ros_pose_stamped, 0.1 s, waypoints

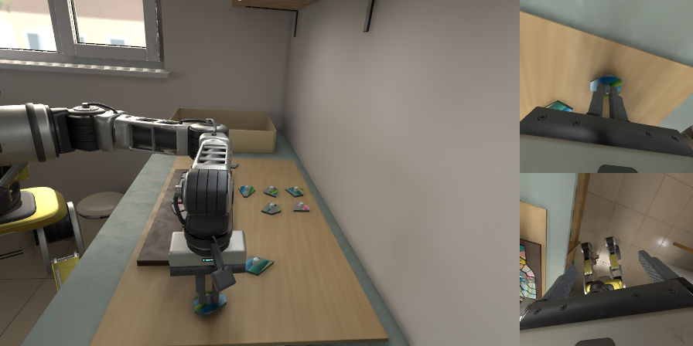R 320 -118 331, 0 0 -100, 0 -100 0, 110. L 501 301 37, -11 6 -99, -48 -88 0, 11. Base. Camera 848 118 431, -72 57 -39, 60 80 7
right_pose: {position: {x: 0.3204, y: -0.1181, z: 0.3311}, orientation: {x: -1.000, y: 0.000, z: 0.000, w: 0.000}}
right_gripper: {position: 0.1100}
left_pose: {position: {x: 0.5015, y: 0.3010, z: 0.0366}, orientation: {x: -0.967, y: 0.247, z: 0.060, w: 0.015}}
left_gripper: {position: 0.0114}
base: {forward: 0.0000, left: 0.0000, turn_left: 0.000}

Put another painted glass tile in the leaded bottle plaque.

right_pose: {position: {x: 0.3203, y: -0.1180, z: 0.3315}, orientation: {x: -1.000, y: 0.000, z: 0.000, w: 0.000}}
left_pose: {position: {x: 0.4855, y: 0.3129, z: 0.0666}, orientation: {x: -0.968, y: 0.245, z: 0.060, w: 0.014}}
left_gripper: {position: 0.0000}
base: {forward: -0.0002, left: -0.0001, turn_left: 0.000}
